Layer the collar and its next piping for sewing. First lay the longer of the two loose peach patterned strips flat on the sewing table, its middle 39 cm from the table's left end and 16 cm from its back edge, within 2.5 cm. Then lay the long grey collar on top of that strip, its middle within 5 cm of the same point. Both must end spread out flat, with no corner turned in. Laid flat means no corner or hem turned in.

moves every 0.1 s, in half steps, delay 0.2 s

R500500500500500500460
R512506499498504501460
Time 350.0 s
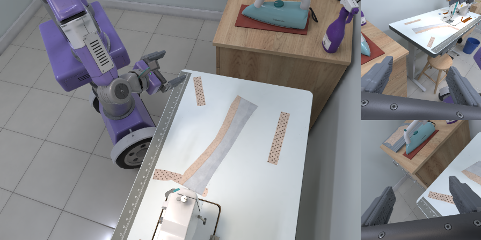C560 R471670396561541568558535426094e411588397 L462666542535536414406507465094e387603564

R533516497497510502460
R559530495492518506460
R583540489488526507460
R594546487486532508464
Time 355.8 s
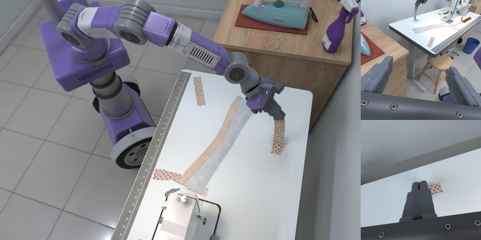C560 R549693353560574470455500411001e449622394 L462666542535536413406507465094e387603564

R441466414500508500500
R438480411500508500500
R437488410500508500500e454500454
R436492411500508500500e454506454
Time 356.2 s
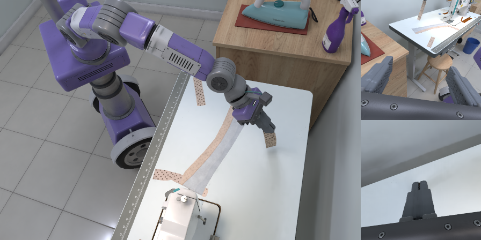C560 R537686337558574467450500413001e439617386 L462666542535536413406507465094e387603564

R434494409500508500500e456512456
R436496411500508500500e458516459
R438496411500510500500e461522460
R442496416500508500500e463526463
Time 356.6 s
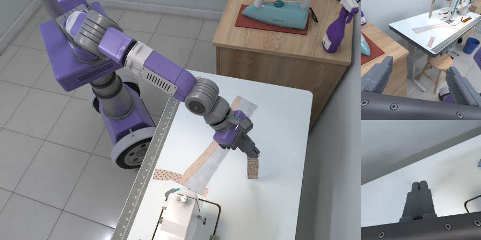C560 R523685317556574463445500416001e429619377 L462666542535536413406507465094e387603564

R453496433500506500500e473522472
R466498453500506500500
R484498477
hold
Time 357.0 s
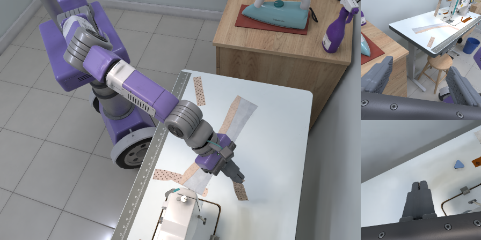C560 R513684302554574461441500419001e423623370 L461666542535536414406507465094e387603564

R500500500
hold
hold
hold
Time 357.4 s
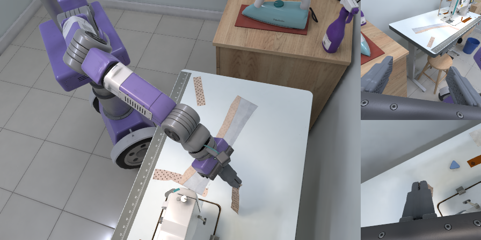C560 R512684301554574460440500420001e423624370 L462666542535536414406507465094e387603564

hold
hold
hold
hold
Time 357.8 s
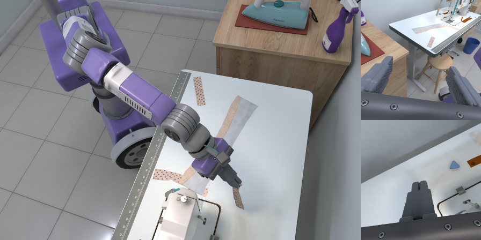C560 R512684301554574460440500420001e423624370 L462666542535536414406507465094e387603564

hold
hold
hold
hold
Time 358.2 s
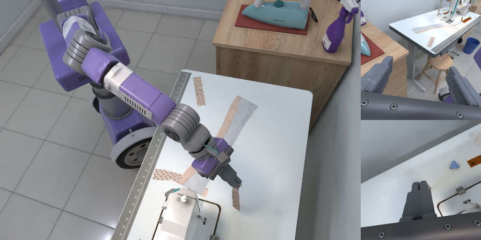C560 R512684301554574460440500420001e423624370 L462666542535536414406507465094e387603564

hold
hold
hold
hold
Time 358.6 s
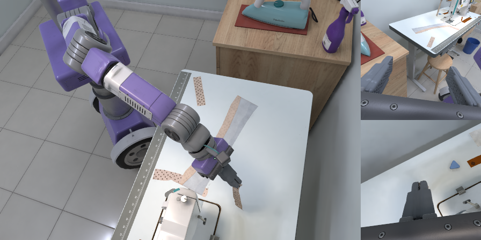C560 R512684301554574460440500420001e423624370 L462666542535536414406507465094e387603564

hold
R501504502
R509518511
R518534524
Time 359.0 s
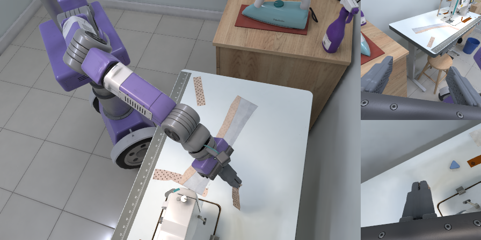C560 R512684302554574460440500420001e423624370 L462666542535536414406507465094e387603564

R527550535
R534562544
R539566550
R543562555
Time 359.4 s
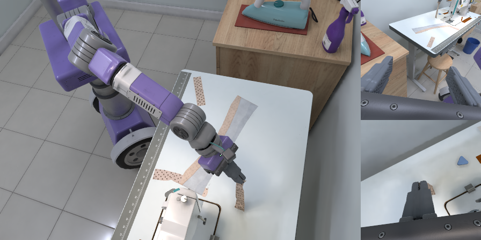C560 R518694309554574461440500420001e428625372 L461666542535536414406507465094e387603564

R544560557
R547560557
R546562556
R542560551
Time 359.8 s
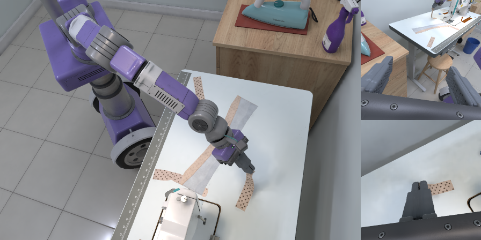C560 R527708321554574461440500420001e438629378 L461666542535536414406507465094e387603564

R538560549
R537558547
R535556541
R529552533
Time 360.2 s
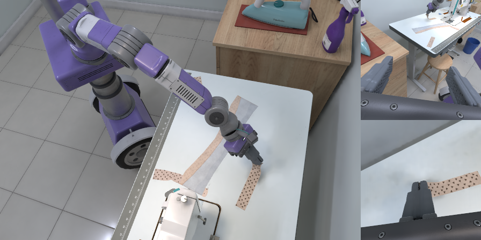C560 R536721332554574461441500420001e449637385 L462666542535536414406507465094e387603564

R523546530
R520540525
R514534517
R507526509
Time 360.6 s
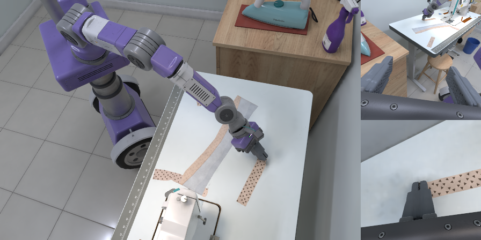C560 R542731338554574460440500420001e455645390 L462666542535536414406507465094e387603564

R504512505
R500506503
hold
hold
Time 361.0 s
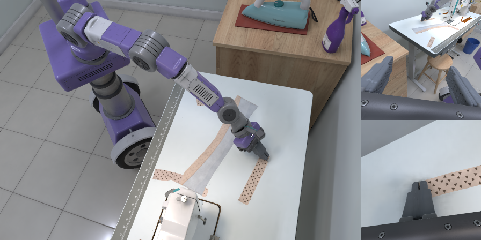C560 R543734340554574460440500420001e456648392 L461666542535536414406507465094e387603564

R500506500500500500525
hold
hold
R498506501501500502500
R497506500
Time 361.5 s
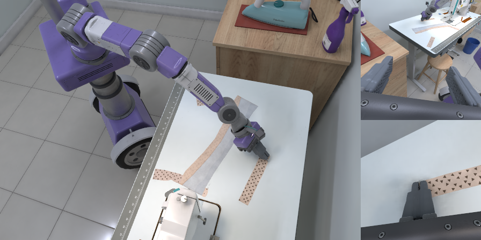C560 R543734340554574460441500420014e457648392 L461666542535536414406507465094e387603564

hold
R501504504
R509504515
R513492520
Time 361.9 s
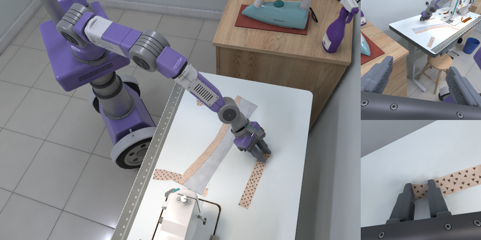C560 R543734340554574460441500420026e457648392 L461666542535536414406507465094e387603564

R508472514
R501454517
R490454533501498502500
R480464556502498503500
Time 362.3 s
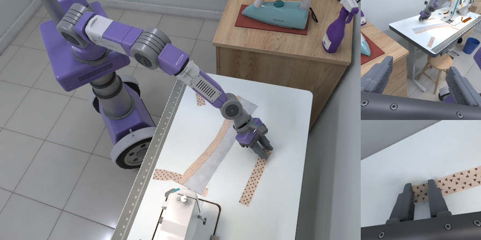C560 R545730343554574460440500420026e457643394 L462666542535536414406507465094e387603564

R467476579504498505500
R458480593502500506500
R452480598502500506500
R453478600504500505500
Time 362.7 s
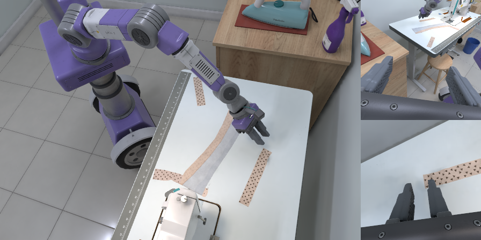C560 R540723357553576463442500419026e460627410 L462666542535536414406507465094e387603564

R453480600505498506500
R453480600505498506500e483450582
R455482601503500508500e477454578
R455482601502498506500e475460578
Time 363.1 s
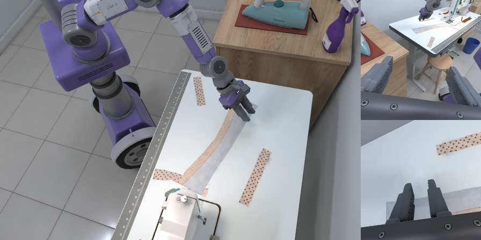C560 R530718378550579465443500418026e460615433 L462666542535536414406507465094e387603564

R456482600502498506500e469462575
R461484586504498505500e468468560
R472490565504500505500
R482494539
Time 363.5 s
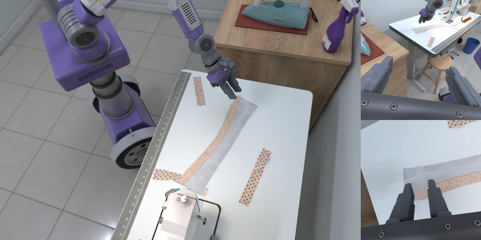C560 R520714400548582467443500418026e453607449 L462666542535536413406507465094e387603564

hold
hold
R501502502
hold
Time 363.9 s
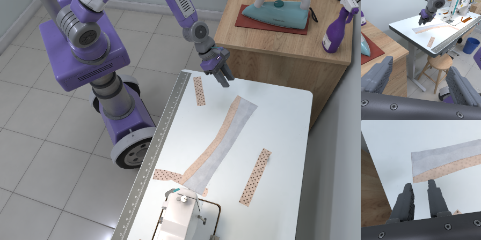C560 R517713407546583468443500418026e451605452 L462666542535536414406507465094e387603564

R508506497500498500494
R517518486
R532534475
R547548469
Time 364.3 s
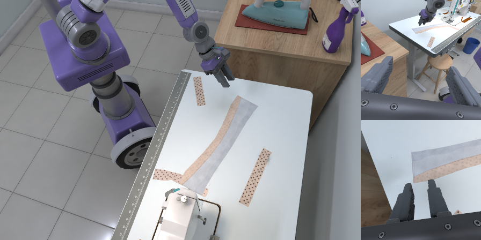C560 R518714406546583469444500417026e453607450 L461666542535536414406507465094e387603564

R552554462
R552556462500500500500
R542552470
R526544482
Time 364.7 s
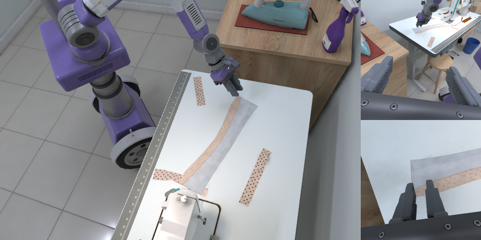C560 R529726398546583468444500417020e462619441 L462666542535536414406507465094e387603564

R512536493
R503530498
R502520499
hold
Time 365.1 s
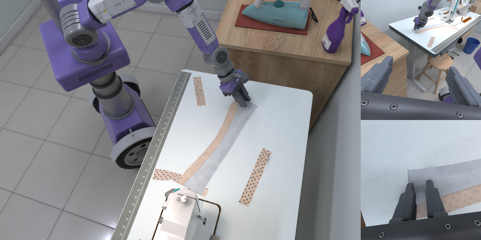C560 R533734396546583469444500417020e465627439 L462666542535536414406507465094e387603564

R497508500
R497508500500500500490
R497508500501500502490
R497508500500500503490
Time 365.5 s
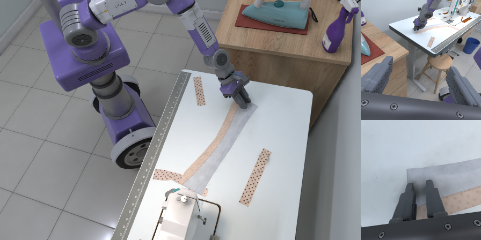C560 R533734395547582468444500417020e466628440 L461666542535536414406507465094e387603564

hold
R498508501500500500493
R498508501501500502495
hold
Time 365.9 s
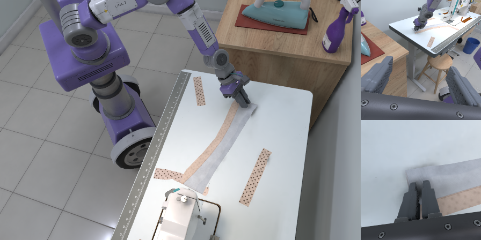C560 R533734395547583468444500417005e466628440 L461666542535536414406507465094e387603564

hold
hold
hold
hold
hold
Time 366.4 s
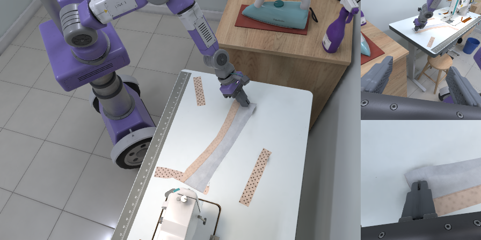C560 R533734395546583469444500417003e466628439 L461666542535536414406507465094e387603564

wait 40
R496486495
R491460489498502501500
R486432473495504504495
R479416460489504509500
R474410447486506511500
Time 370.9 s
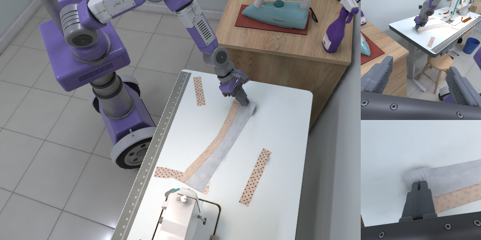C560 R531727393545583467443498418002e463621436 L462666542535536413406507465094e387603564

R472410441484508512500
R469408438483508514500
R470408439481508515500
R470408439484508515500
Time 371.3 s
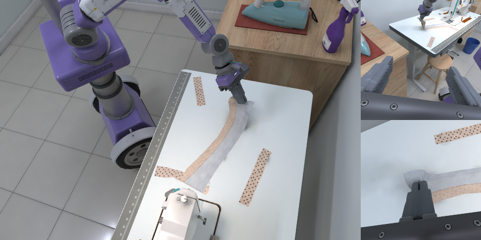C560 R525707380536582455440483422001e454607428 L462666542535536413406507465094e387603564

R469410438485508514500
R470412435484508512500
R470412435484508512500e473476488
R470412435486508511500
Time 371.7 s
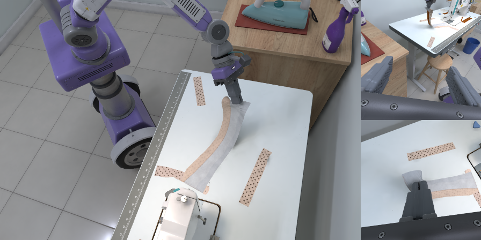C560 R518687367524579444438468428001e446599422 L461666542535536414406507465094e387603564

R467414435489508509500
R464418431492508509500
R466418430492508509500
R467418432491508507500
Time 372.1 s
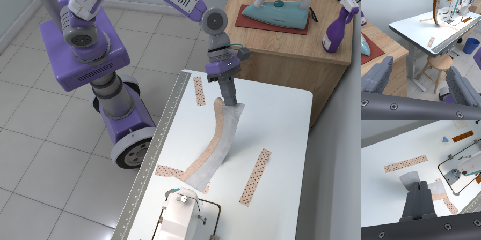C560 R511668352515576436437458435001e439594418 L461666542535536414406507465094e387603564

R467418432491508507500
R466418430492508509500
R466420430492506509500
R463428430492504506500
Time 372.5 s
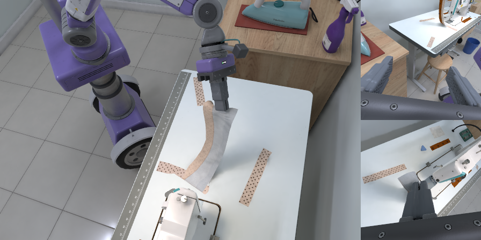C560 R504650337507572431436450442001e435593413 L461666542535536414406507465094e387603564

R460438432492500506500
R455454436494494505500
R453472440495488504500
R456488443495482504500
